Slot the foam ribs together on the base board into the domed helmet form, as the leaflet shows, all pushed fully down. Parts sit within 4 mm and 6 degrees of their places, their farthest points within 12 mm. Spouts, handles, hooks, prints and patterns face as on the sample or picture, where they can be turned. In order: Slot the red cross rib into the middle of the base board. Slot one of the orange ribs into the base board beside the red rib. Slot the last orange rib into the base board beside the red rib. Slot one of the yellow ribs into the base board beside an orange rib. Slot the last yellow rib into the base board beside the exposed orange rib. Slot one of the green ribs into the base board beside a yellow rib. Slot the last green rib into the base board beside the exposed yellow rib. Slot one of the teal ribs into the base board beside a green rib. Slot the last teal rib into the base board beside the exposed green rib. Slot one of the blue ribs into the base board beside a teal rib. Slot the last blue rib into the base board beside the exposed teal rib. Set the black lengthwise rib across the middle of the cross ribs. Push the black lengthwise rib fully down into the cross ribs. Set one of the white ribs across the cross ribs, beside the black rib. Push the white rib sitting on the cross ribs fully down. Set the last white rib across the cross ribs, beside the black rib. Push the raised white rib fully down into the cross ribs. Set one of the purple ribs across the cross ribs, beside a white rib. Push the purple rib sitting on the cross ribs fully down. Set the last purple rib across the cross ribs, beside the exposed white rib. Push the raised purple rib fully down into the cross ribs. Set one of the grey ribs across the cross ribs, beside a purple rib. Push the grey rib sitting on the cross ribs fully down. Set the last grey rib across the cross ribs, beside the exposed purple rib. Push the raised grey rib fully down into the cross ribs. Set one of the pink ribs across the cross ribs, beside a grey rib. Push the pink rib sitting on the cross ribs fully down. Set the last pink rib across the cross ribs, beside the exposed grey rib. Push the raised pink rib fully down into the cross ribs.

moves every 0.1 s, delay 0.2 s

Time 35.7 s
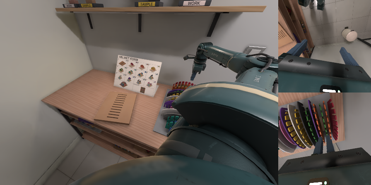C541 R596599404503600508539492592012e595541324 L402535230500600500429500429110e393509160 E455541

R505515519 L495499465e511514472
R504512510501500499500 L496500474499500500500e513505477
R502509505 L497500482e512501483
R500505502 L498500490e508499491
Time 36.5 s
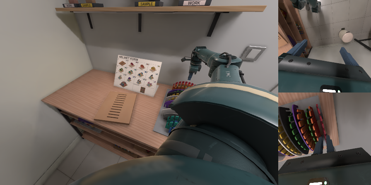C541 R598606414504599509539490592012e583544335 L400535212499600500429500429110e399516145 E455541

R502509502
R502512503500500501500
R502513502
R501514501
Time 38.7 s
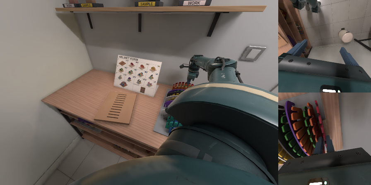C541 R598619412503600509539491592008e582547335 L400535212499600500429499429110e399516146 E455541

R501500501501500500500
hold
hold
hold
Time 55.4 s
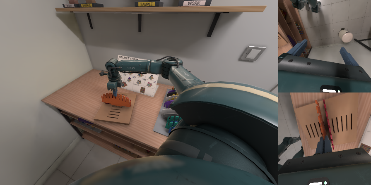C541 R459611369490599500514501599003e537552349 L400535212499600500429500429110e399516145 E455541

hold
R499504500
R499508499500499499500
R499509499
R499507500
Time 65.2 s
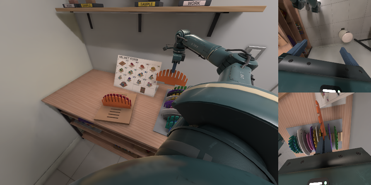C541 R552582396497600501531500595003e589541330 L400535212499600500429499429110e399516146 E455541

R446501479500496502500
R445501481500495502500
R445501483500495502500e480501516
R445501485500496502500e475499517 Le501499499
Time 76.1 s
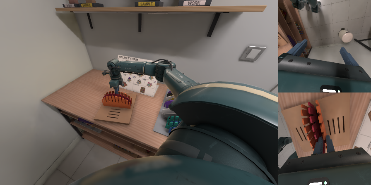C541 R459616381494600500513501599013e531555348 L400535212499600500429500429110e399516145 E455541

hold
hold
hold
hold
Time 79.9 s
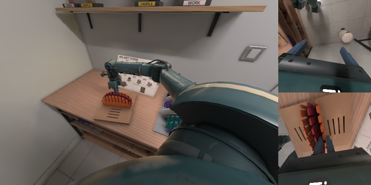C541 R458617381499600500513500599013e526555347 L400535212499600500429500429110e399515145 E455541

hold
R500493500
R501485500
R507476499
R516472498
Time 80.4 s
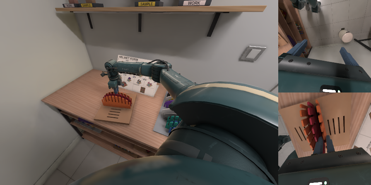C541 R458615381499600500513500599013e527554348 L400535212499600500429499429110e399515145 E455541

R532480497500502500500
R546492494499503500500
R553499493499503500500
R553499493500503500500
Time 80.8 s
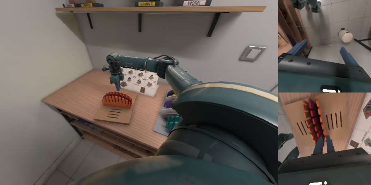C541 R468606380499600500514500599013e541550349 L400535212499600500429500429110e399516145 E455541

R553500493500504500500
R554500493499504500500
R554499494499504500500
R554499493499504500500
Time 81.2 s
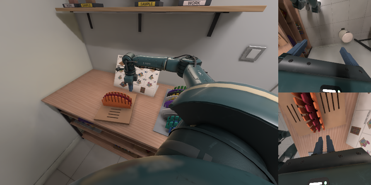C541 R491606377499600500519500598013e563549345 L400535212499600500429500429110e399516145 E455541

R554499493500504499500
R554500493500503499500
R554499493499503500500
R554499493499504500500
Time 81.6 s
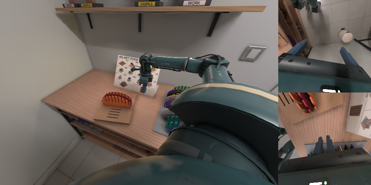C541 R514606374499600500525500597013e582545335 L400535212499600500429500429110e399516145 E455541

R554499493500504500500
R554500493500503500500
R553500494499503500500e526489469
R553499493499504499500e522492470
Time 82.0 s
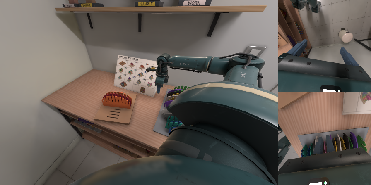C541 R537606372498600500530501595013e597539322 L400535212499600500429500429110e399516145 E455541

R554499493500504499500e520492469
R554499493500504500500e517492470
R551499493500503500500e514492472
R548501494500503500500e511494476
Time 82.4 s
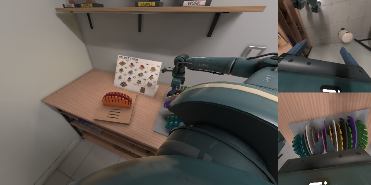C541 R560606369499600499535501594013e606535308 L400535212499600500429500429110e399516145 E455541

R536506495e507497484
R523511497
R511510499500500499500
R504506500
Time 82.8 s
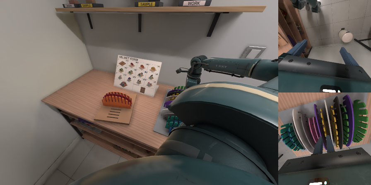C541 R577608367498600499538501592013e609534301 L400535212499600500429499429110e399516145 E455541

R500503500
R500502500
hold
hold
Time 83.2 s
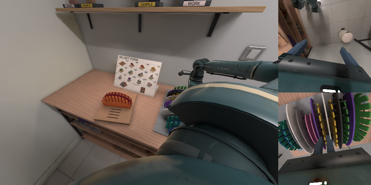C541 R579610367499600499538501592013e609534301 L400535212499600500429499429110e399516145 E455541

hold
R499505499
R499509498
R500512499
R500513499
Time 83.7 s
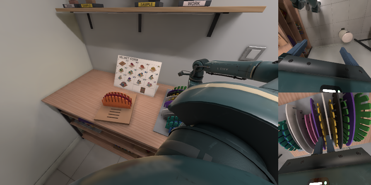C541 R579612366499600499538501592013e609534301 L400535212499600500429500429110e399516145 E455541

R500513500
R500512500
R500510500
R500507500
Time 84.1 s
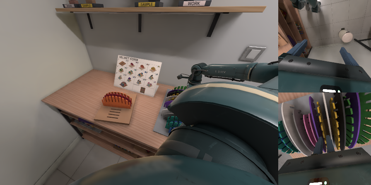C541 R579618366499600499538501592013e608534303 L400535212499600500429499429110e399516145 E455541

R500504500
R500502500
hold
hold
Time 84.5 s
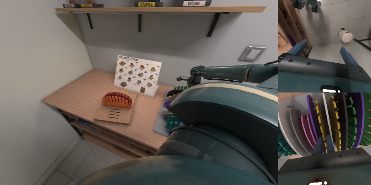C541 R579620366499600499538501592013e608534303 L400535212499600500429499429110e399516145 E455541

R500500500500500500487
hold
hold
hold
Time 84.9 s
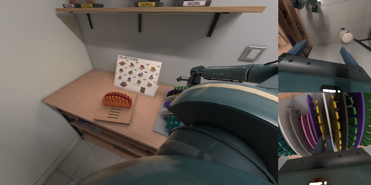C541 R579620366499600499538501592005e608534303 L400535212499600500429499429110e399516145 E455541

hold
hold
R500493500
R499484500
R494474502e502500495
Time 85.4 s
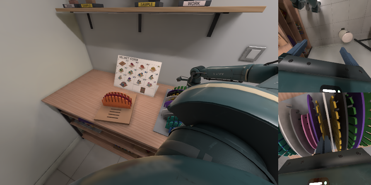C541 R579619366499600499538501592003e608534303 L400535212499600500429499429110e399516145 E455541

R488468505e501502498
R478463510
R470461513499501500500
R465459515
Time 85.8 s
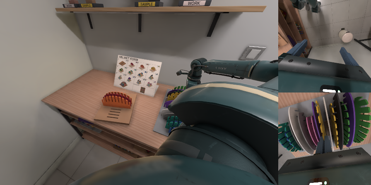C541 R574606368499600499538501592003e608534303 L400535212499600500429499429110e399516145 E455541

R464459514
R460464510500500501500
R454471506500499501500
R449482498501497501500
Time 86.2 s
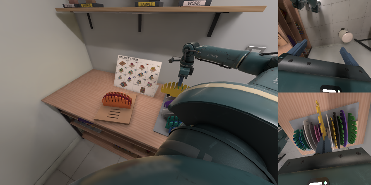C541 R558588373499600499539502592003e603536313 L400535212499600500429499429110e399516145 E455541

R446492491501495502500
R445498487500494502500
R444500486500494503500
R443501485501494503500
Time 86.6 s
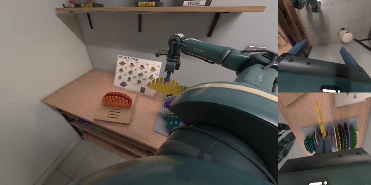C541 R536583371497600499533501594003e596538323 L400535212499600500429499429110e399516145 E455541

R444501485501494502500
R444501485500494502500
R446501485500494502500e467507525
R444500485501494503500e463505524
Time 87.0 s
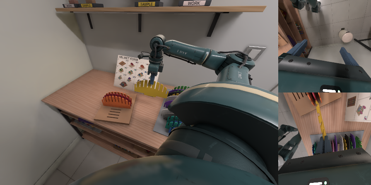C541 R513583364494600500524501597003e584543334 L400535212499600500429499429110e399516145 E455541

R444500486501494503500
R445503487500494502500
R446507489500495502500
R449518496501497501500
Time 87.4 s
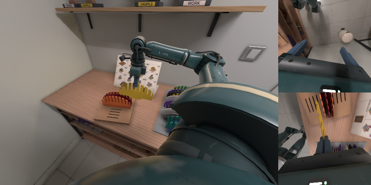C541 R489584358491600500516501599003e567545344 L400535212499600500429499429110e399516145 E455541

R454528504
R459536511
R465539514
R471538513
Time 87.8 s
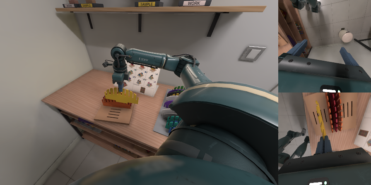C541 R469594358491600500513501599003e548551348 L400535212499600500429499429110e399516145 E455541

R477533511
R486527508
R494521505
R499513502
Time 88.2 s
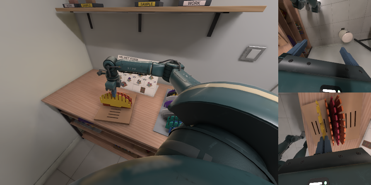C541 R458608362491600500513501599003e538556348 L400535212499600500429499429110e399516145 E455541

R500506501
R500503500
hold
hold
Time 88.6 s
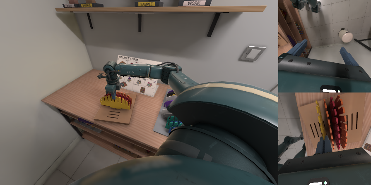C541 R458612363490600500513501599003e538558348 L400535212499600500429499429110e399516145 E455541

hold
R500504500
R499508500
R499510500
R499508500
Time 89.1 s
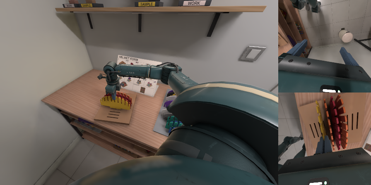C541 R458614363490600500513501599003e537559348 L400535212499600500429500429110e399516145 E455541

R501507500500499498500
R501506500500499496500
R498508500499500494500
R495509501499501493500
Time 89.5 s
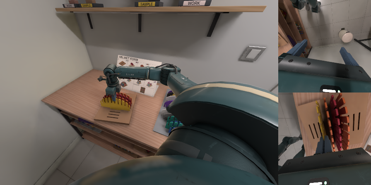C541 R457616363492600500512501599003e536560347 L400535212499600500429500429110e399516145 E455541

R495511500499500495500
R498512500
R500509500499500499500
R501508500
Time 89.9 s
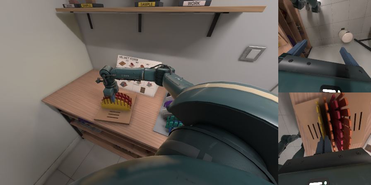C541 R455619364499600500513500599003e530560347 L400535212499600500429500429110e399516146 E455541

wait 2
R501504500500500500500
R500501500500500500510
R500500500
hold
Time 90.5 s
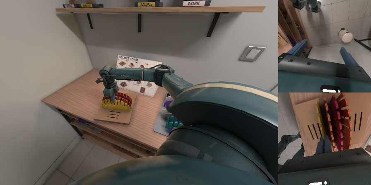C541 R455619363499600500513501599005e530560347 L400535212499600500429500429110e399516145 E455541

hold
hold
hold
R500492500
R501483500
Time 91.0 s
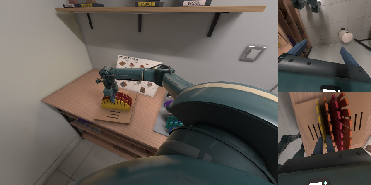C541 R455619363499600499513501599013e530560347 L400535212499600500429499429110e399516145 E455541

R507473501e508485504
R516470502
R532478503500501500500
R548491504500503500500
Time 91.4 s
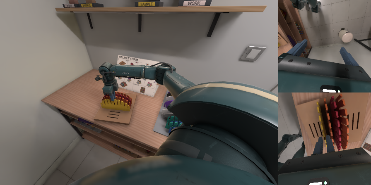C541 R458610364498600500513500599013e534555348 L400535212499600500429500429110e399516145 E455541

R557499506499504500500
R557500506499504500500
R556499505500503500500
R556500505500503499500
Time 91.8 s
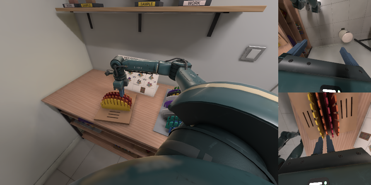C541 R478607366498600499517501599013e555552347 L400535212499600500429500429110e399516145 E455541

R556500506499504499500
R557500506499504500500
R557499506500504500500
R556499505500503500500
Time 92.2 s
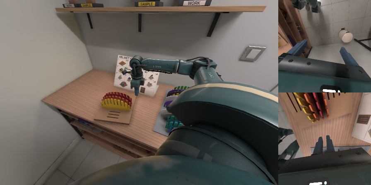C541 R502607368498600499522501597013e576548339 L400535212499600500429500429110e399516145 E455541

R556499505500503499500
R557500505500504499500
R557500506500504500500
R558500506499504500500
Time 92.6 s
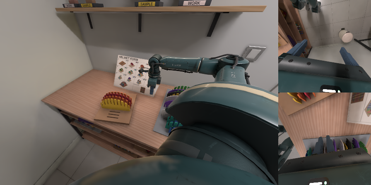C541 R526606371498600500527501596013e591541328 L400535212499600500429500429110e399516145 E455541

R556499505499503499500
R557499505500503499500e518490476
R556499505500504500500
R556500505500504500500
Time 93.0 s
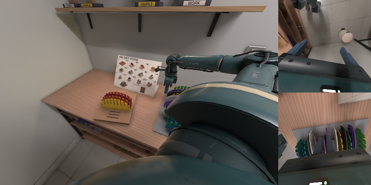C541 R550607373499600499532502595013e601535317 L400535212499600500429500429110e399515145 E455541

R556500505500503499500
R552500505500503499500
R539505504
R526511502
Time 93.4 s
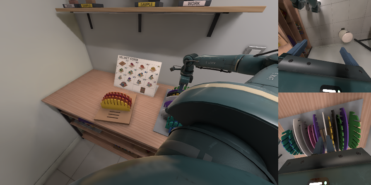C541 R574607376498600499537501593013e605532309 L400535212499600500429500429110e399516145 E455541

R513510501
R505506501
R501504500
hold
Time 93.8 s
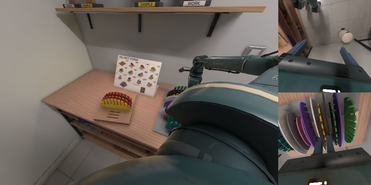C541 R583610377498600499538501592013e605532308 L400535212499600500429500429110e399516145 E455541

R499501500
hold
hold
hold
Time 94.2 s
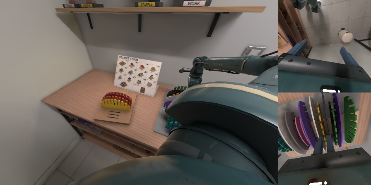C541 R583611377499600499538501592013e605532309 L400535212499600500429500429110e399516145 E455541

R500504500
R499508499500501501500
R499511499
R500512499500500500500
R500512500
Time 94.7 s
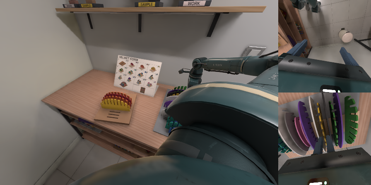C541 R583614377498600499539502592013e605532309 L400535212499600500429499429110e399516145 E455541

R500512500
R500510500
R500507500
R500504500
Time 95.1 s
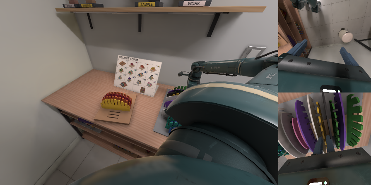C541 R583619377498600499539502592013e604533311 L400535212499600500429499429110e399516145 E455541

hold
hold
R500500500500500500487
hold
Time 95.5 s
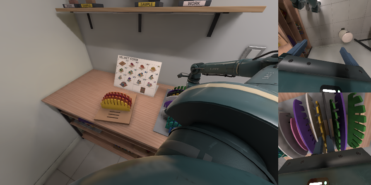C541 R583620377498600499539502592013e604533311 L400535212499600500429499429110e399516145 E455541

hold
hold
hold
hold
